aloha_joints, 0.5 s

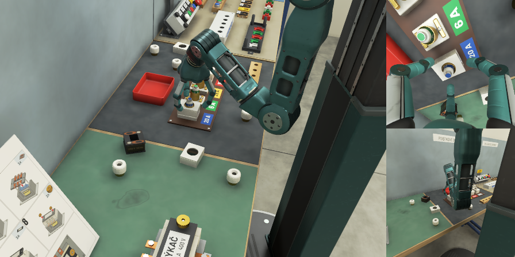R joints 38 -6 130 -25 -91 -147, 282 -213 63, 1 0 -100, -21 98 -1, 75, tips 0 -46 152, 39 22 152, -40 23 152. Torso joints 667. Base. Camera 423 771 749, -12 -77 -62, -99 10 8
[0.656, -0.107, 2.274, -0.432, -1.590, -2.570, 0.50, 0.000, -0.046, 0.152, 0.039, 0.022, 0.152, -0.040, 0.023, 0.152, 0.667, 0.000, 0.000, 0.000]

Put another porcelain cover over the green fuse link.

[0.422, -0.141, 2.456, -0.406, -1.709, -2.676, 0.52, 0.000, -0.047, 0.152, 0.041, 0.023, 0.153, -0.041, 0.023, 0.152, 0.667, 0.000, 0.000, 0.000]
